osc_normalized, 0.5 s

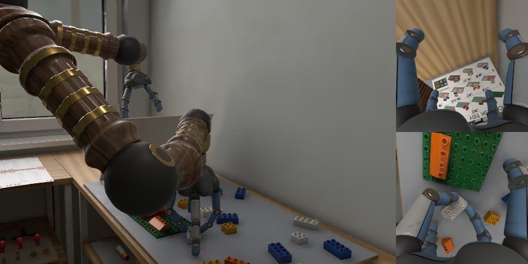R 534 -231 37, 3 5 -100, 88 -47 0, 25, tips 0 -23 178, 116 0 177, 0 22 177, -116 0 177. L 725 555 253, 10 -23 -97, 92 38 0, 195, tips 0 110 179, 110 0 179, 0 -110 179, -110 0 179. Base. Camera 33 -1056 469, 52 84 -18, 85 -52 2

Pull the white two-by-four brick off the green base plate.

[-0.001, 0.002, 0.028, 0.000, 0.000, 0.000, 0.69, 0.000, -0.177, 0.103, 0.000, 0.000, 0.000, 0.000, 0.240, 0.163, 0.000, 0.000, 0.000, 0.000, 0.000, 0.000, 0.000, 0.000, 0.000, -1.00, 0.000, 0.000, 0.000, 0.000, 0.000, 0.000, 0.000, 0.000, 0.000, 0.000, 0.000, 0.000, 0.000, 0.000, 0.000]
